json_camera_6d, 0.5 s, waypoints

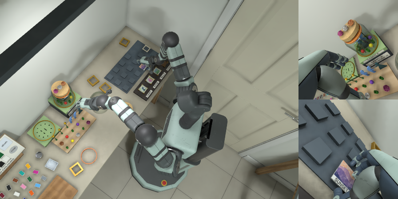R -43 -235 1752, -13 39 91, -82 -56 12, 36, tips 13 6 94, 13 72 95, 5 37 62, -8 34 55. L -328 40 1314, -14 39 91, 95 31 1, 81, tips 13 10 103, 18 -89 104, 3 -89 105, -11 -90 102. Base. Camera 1526, 14 -39 -91
{"right": {"position": [-0.043, -0.235, 1.752], "rotation": [-0.553, 0.735, -0.392, -0.823, -0.556, 0.119], "gripper": 0.036, "thumb": [0.013, 0.006, 0.094], "index": [0.013, 0.072, 0.095], "middle": [0.005, 0.037, 0.062], "ring": [-0.008, 0.034, 0.055]}, "left": {"position": [-0.328, 0.040, 1.314], "rotation": [0.278, -0.868, 0.412, 0.951, 0.309, 0.010], "gripper": 0.081, "thumb": [0.013, 0.010, 0.103], "index": [0.018, -0.089, 0.104], "middle": [0.003, -0.089, 0.105], "ring": [-0.011, -0.090, 0.102]}, "base": [0.000, 0.000, 0.000]}

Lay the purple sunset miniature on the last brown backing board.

{"right": {"position": [-0.043, -0.235, 1.751], "rotation": [-0.553, 0.735, -0.392, -0.823, -0.556, 0.119], "gripper": 0.027, "thumb": [0.013, 0.013, 0.091], "index": [0.013, 0.066, 0.092], "middle": [0.005, 0.037, 0.062], "ring": [-0.008, 0.034, 0.055]}, "left": {"position": [-0.328, 0.040, 1.314], "rotation": [0.277, -0.868, 0.412, 0.951, 0.309, 0.010], "gripper": 0.081, "thumb": [0.013, 0.010, 0.103], "index": [0.018, -0.089, 0.104], "middle": [0.003, -0.089, 0.105], "ring": [-0.011, -0.090, 0.102]}, "base": [0.000, 0.000, 0.000]}
